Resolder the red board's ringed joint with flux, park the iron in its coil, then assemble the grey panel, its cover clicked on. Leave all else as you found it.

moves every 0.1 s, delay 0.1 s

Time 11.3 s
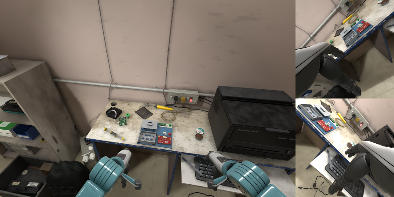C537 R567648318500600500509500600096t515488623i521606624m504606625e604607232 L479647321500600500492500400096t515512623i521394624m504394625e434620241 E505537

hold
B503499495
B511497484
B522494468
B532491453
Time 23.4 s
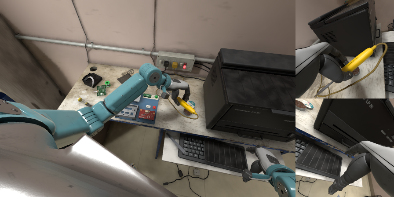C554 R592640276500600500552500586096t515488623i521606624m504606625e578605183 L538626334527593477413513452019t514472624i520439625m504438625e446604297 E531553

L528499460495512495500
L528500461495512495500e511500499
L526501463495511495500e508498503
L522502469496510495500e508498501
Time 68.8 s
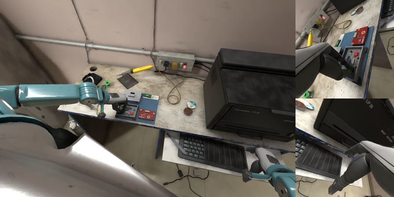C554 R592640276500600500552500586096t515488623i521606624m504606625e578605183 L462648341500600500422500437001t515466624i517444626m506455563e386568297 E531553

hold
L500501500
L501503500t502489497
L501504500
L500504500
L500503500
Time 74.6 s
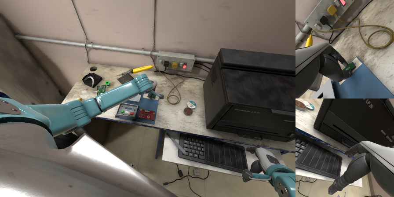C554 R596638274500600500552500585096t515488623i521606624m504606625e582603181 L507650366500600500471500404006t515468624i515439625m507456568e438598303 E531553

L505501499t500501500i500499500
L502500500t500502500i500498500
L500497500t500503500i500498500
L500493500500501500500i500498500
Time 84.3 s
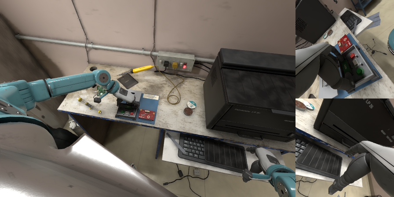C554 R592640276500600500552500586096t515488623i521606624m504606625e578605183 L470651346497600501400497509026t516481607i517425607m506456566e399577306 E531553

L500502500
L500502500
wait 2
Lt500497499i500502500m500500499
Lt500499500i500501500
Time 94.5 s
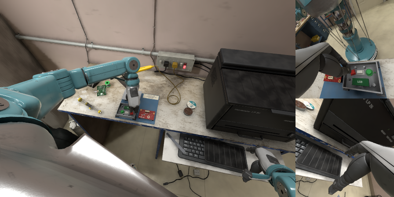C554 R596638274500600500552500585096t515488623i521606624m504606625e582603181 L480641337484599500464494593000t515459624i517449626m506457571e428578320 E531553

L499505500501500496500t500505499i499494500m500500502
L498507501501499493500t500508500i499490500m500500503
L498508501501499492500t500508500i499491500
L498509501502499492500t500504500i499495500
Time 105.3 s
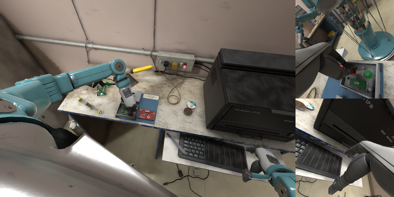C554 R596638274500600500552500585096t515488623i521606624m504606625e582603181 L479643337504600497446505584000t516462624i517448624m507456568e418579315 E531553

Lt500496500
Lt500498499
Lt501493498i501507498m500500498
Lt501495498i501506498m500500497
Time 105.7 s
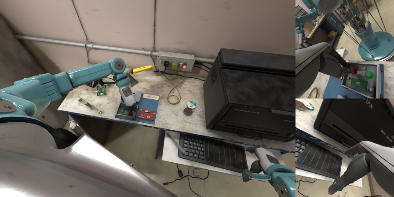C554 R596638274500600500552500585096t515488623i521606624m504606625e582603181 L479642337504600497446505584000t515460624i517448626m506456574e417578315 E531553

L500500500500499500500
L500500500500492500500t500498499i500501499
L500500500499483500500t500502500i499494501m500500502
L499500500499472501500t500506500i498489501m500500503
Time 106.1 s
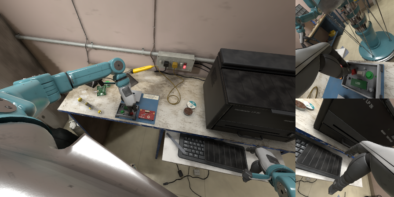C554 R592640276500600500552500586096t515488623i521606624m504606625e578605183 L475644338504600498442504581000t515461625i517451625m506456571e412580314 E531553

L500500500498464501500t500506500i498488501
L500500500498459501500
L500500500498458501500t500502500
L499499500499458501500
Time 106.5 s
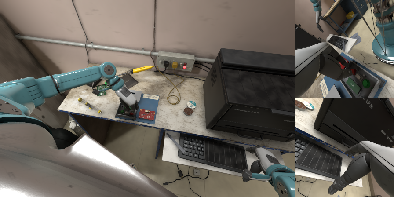C554 R596638274500600500552500585096t515488623i521606624m504606625e582603181 L479642337504600497411505546004t515467625i516440626m506456574e406576308 E531553

L499500500499458501500
L500500499498458501500e481490486
L502500499498458500500e488509476
L502499499498458500500e495525467
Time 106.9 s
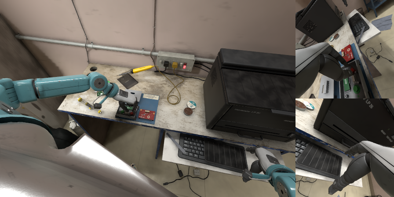C554 R596638274500600500552500585096t515488623i521606624m504606625e582603181 L479642337503600497402502479005t515468624i515439626m506456574e395572300 E531553

L501500500498457501500
L499500502499457501500
L499500502499457501500
L499500501498457502500
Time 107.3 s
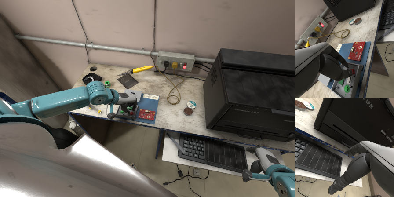C554 R596638274500600500552500585096t515488623i521606624m504606625e582603181 L480642337504600497426501433005t515468624i515439626m506456574e396583288 E531553

L500501501498457502500
L500501501498457502500
L500501500498458502500
L501500499499465502500
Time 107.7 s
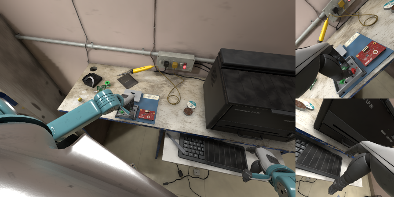C554 R596638274500600500552500585096t515488623i521606624m504606625e582603181 L479642337505600497486498401005t515468624i515439626m506456574e416603271 E531553

L502500499499474502500
L501501499499483502500
L499502499500489501500
L498502498500490501500
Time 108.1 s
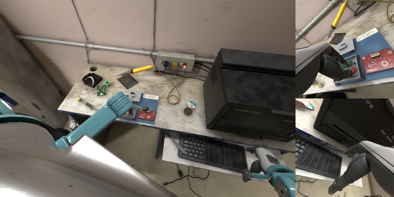C554 R596638274500600500552500585096t515488623i521606624m504606625e582603181 L479642337504600498521497402005t515468624i515439626m506456574e426608267 E531553

L496502497500488502500
L496501497501486503500
L496501498501485503500
L497501498501488502500
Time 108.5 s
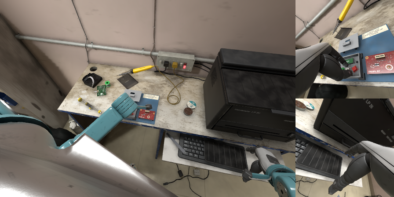C554 R596638274500600500552500585096t515488623i521606624m504606625e582603181 L477643336502600499536498407005t515468624i515439626m506456574e431609266 E531553

L498501498501492501500
L498501499500496501500
hold
hold
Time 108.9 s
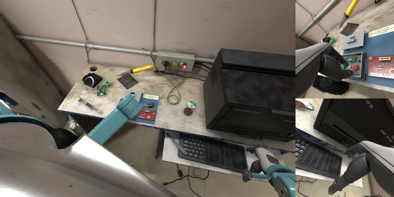C554 R596638274500600500552500585096t515488623i521606624m504606625e582603181 L476643335500600500548500412005t515468624i515439626m506456574e435610265 E531553

hold
L504502502501500500500
L508504504502500501500
L509506504
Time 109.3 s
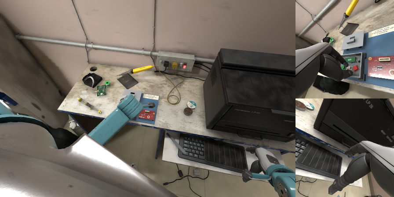C554 R596638274500600500552500585096t515488623i521606624m504606625e582603181 L477644336500600501548501412005t515468624i515439626m506456574e435610265 E531553

L507508503501500500500
L504509502501500500500e498499505
L502508500e494499506
L500506500e495499504
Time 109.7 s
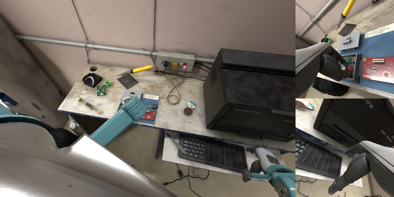C554 R596638274500600500552500585096t515488623i521606624m504606625e582603181 L480647337499600502548503412005t515468624i515439626m506456574e436610267 E531553

L499504500
L500502500
hold
hold
L500501500500506500500
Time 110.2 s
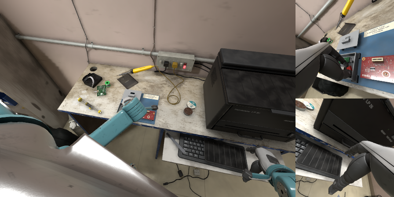C554 R596638274500600500552500585096t515488623i521606624m504606625e582603181 L479648337499600502548503412005t515468624i515439626m506456574e435610267 E531553

L500501500500512500500
L500501499500512500500t500501500
L500501500500508500500i500499499
hold
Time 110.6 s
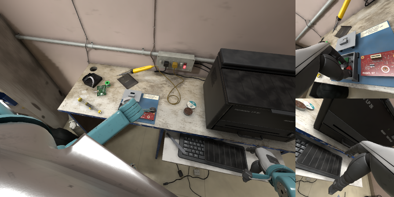C554 R596638274500600500552500585096t515488623i521606624m504606625e582603181 L480648337499600502537503407005t516467624i515439626m506456574e431609267 E531553

hold
Li500498500
Lt499496500i500502501
hold
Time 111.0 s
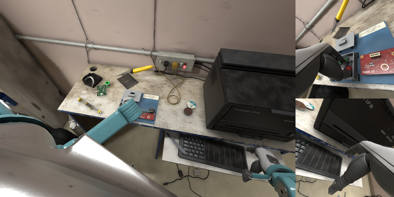C554 R596638274500600500552500585096t515488623i521606624m504606625e582603181 L480648337499600502534503406004t516467624i516440625m506456574e430609267 E531553

Lt499495500i500503500
Lt500495500i501506500
Lt501497499i501504499
Lt501495498i501506498m500500497
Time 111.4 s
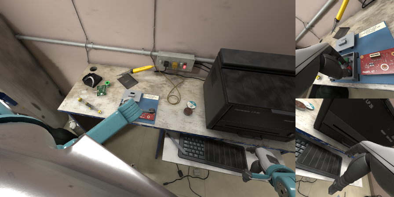C554 R596638274500600500552500585096t515488623i521606624m504606625e582603181 L480648337499600502534503406001t515464625i516442626m506456574e430609267 E531553

hold
Li500504498m500500497
Lm500500497
Lm500500497
hold
Lm500500497
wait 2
L500502500499500500500t500497499
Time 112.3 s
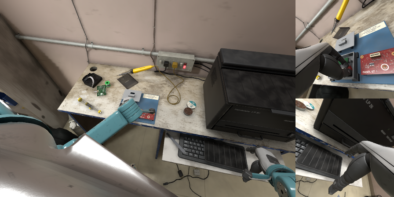C554 R596638274500600500552500585096t515488623i521606624m504606625e582603181 L479648337499600503534503406000t515464624i516443625m506456567e430609267 E531553

L500503500498500499500i500503499
L500503500498500499500m500500501
Lt500498500i500502500
hold
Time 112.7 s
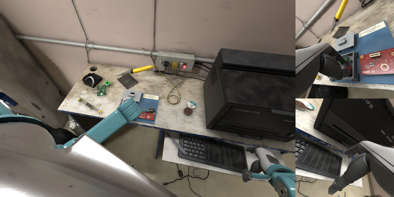C554 R596638274500600500552500585096t515488623i521606624m504606625e582603181 L480648337500600501534501406000t515464624i516442625m506456568e430609268 E531553

Lm500501501
hold
Lm500500501
Lm500500501
L500502500t501496499i501504499
L500501500m500500499
L500499500t501495498m500500498
L500496500
L500493500i500505498m500500498
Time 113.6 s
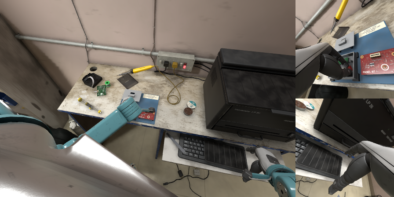C554 R596638274500600500552500585096t515488623i521606624m504606625e582603181 L480648337500600500534500406000t516463624i516443625m506456568e430609268 E531553

L500490500i500504499
L500488500
L500487501
L500490500t499501502i500501501m500500508
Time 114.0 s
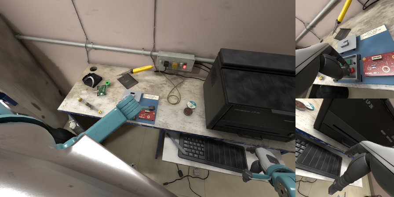C554 R596638274500600500552500585096t515488623i521606624m504606625e582603181 L480643337500600500534500406000t516460623i517447625m506456566e431609269 E531553

L500495500t499500502i500502501
Lt499499501
Lt500496500
Lt500495498i501505498m500500499
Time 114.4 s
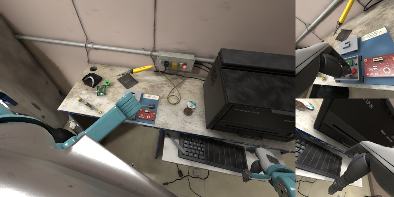C554 R596638274500600500552500585096t515488623i521606624m504606625e582603181 L480642337500600500534500406000t515460625i516447626m506456574e431609269 E531553

L500500500t500494498i501507498m500500497
Lt500496498i501506498
Lt500496499i501505499m500500497
L500501500t500498499i500502499m500500499
L500503500500499500500t500502500i499494501m500500502
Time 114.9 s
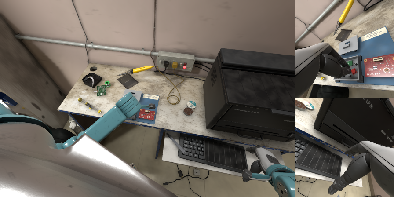C554 R596638274500600500552500585096t515488623i521606624m504606625e582603181 L480641337500600500534500406000t515461624i517450625m506456571e431609269 E531553

L500504499500498500500t500506500i499491500m500500504
L500505499501498500500t500507500i499491500
L500506499501498501500t500505500
L500506500500498501500
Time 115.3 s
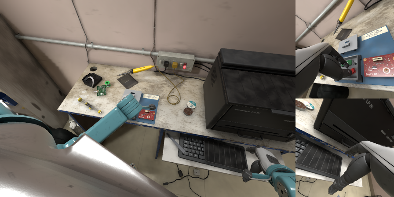C554 R592640276500600500552500586096t515488623i521606624m504606625e578605183 L475645337500600501537501407002t515466624i516441625m506456574e427611268 E531553

L500507500500498500500
L500509500
L500509500
L500507500
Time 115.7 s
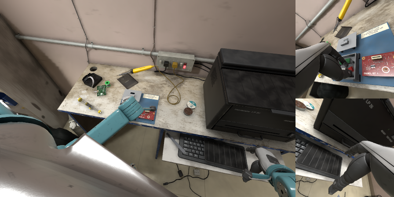C554 R592640276500600500552500586096t515488623i521606624m504606625e578605183 L475649337500600501539501408005t515467624i516439626m506456574e428611267 E531553

L500505500
L500503500t500498500i500503500
L500502500500503500500t500495500i500505500
L500501500500505500500i500506500
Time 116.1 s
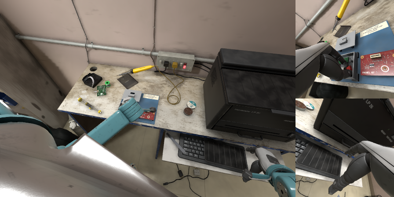C554 R596638274500600500552500585096t515488623i521606624m504606625e582603181 L480648337500600502537502407003t515466624i516441626m506456574e432609267 E531553

L500502500500504500500t501499500i501505500
L500502500t501497499i501505498m500500499
Lt501493498i501507497m500500497
L500502499499501500500
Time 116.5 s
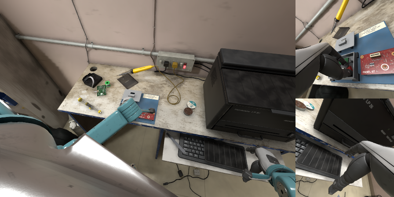C554 R596638274500600500552500585096t515488623i521606624m504606625e582603181 L480648337500600502533502406001t515465625i516443626m506456574e431609267 E531553

L500501499500503500500t500491498i501508498m500500497
L500501500500506500500m500500497
L500502500500510500500
L500502500499512500500t501494498m500500497
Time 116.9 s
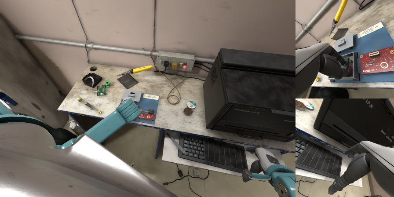C554 R596638274500600500552500585096t515488623i521606624m504606625e582603181 L480648337500600502528502404000t514462624i516445626m506456570e429608267 E531553

L499502499499512500500
L499503499500512500500
L500503499500511500500
L500502499500510500500
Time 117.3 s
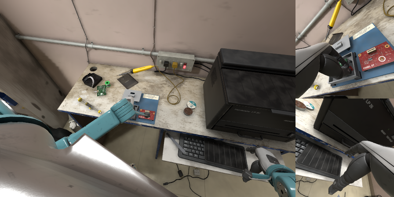C554 R596638274500600500552500585096t515488623i521606624m504606625e582603181 L480648337500600502511502401000t516462624i516445626m506456568e423606268 E531553

hold
hold
L500503500499501501500t500496499i501506498m500500498
Lt500495499
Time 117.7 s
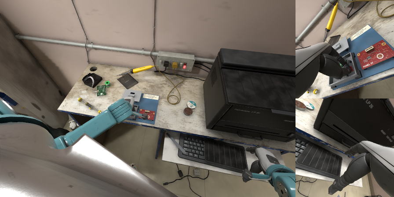C554 R596638274500600500552500585096t515488623i521606624m504606625e582603181 L480648337500600502504502400000t515460623i516447625m506456568e420605269 E531553

Lt500494498i501507497m500500497
L499503499500498500500
L500503500500493500500e506503499
L500502500499491500500t501495498i501505498
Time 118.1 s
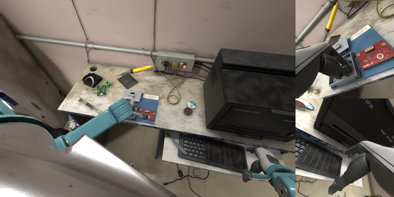C554 R596638274500600500552500585096t515488623i521606624m504606625e582603181 L480648337500600502508502400000t515460623i517448624m506456565e421606269 E531553

Lt501499500i500500499m500500502
Lt500505501i499494501m500501508
Lt501507501i499492501m500500506
Lt500508501i499493501m500500503
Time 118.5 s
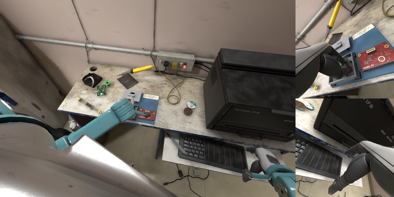C554 R596638274500600500552500585096t515488623i521606624m504606625e582603181 L480648337500600501513501401000t515461623i516443625m507457570e423606269 E531553

Lt500509502m500500502
L500502499t500508502m500500502
L500502500t500503501
L500503500m500500502
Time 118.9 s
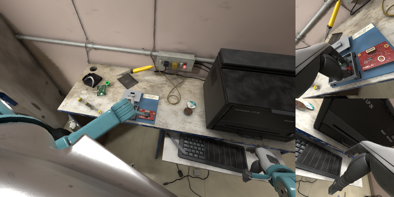C554 R596638274500600500552500585096t515488623i521606624m504606625e582603181 L480648337500600501512501401003t515467624i516441625m507456572e423606269 E531553

L500504500i499498501
L500504500i499497501
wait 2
Lt500503501i499496501
hold
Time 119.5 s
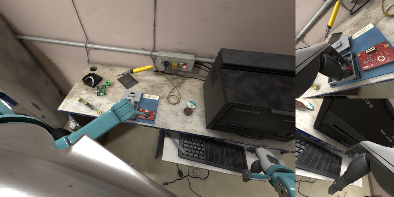C554 R596638274500600500552500585096t515488623i521606624m504606625e582603181 L480648337500600501512501401003t515466624i516441625m507457574e423606269 E531553

hold
L500502499501502500500i499495501
L500500499502503501500t501500500i500499500
L500500499501503501500t500499500i500501500m500500499
L500500500t500498500m500500498
Li500502500
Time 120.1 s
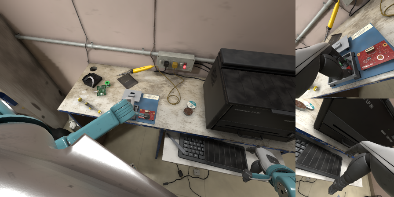C554 R592640276500600500552500586096t515488623i521606624m504606625e578605183 L475650337499600502510502401002t516465624i516441625m507456574e418608269 E531553

hold
Lt500498499i500503499m500500499
Lt500497499
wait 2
L500498500
L500497500
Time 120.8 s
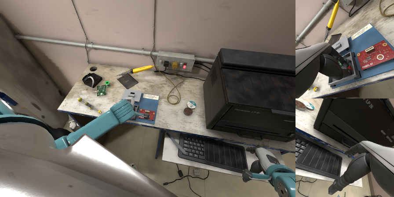C554 R592640276500600500552500586096t515488623i521606624m504606625e578605183 L475650337499600502510502401000t515464624i516442625m507456572e418608269 E531553

L500495500
L500494500
L500491500
L500489500t499497501i500502501m500500503
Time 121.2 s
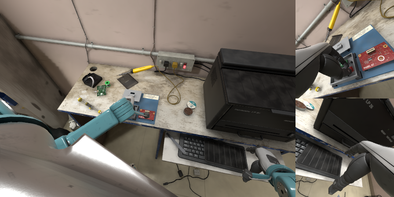C554 R592640276500600500552500586096t515488623i521606624m504606625e578605183 L475647337499600502510502401000t516462624i516444625m507456571e418608270 E531553

L500488500
L500490500t500497500i501503500
L500494500i500504500
Lt500497499i500503499m500500499
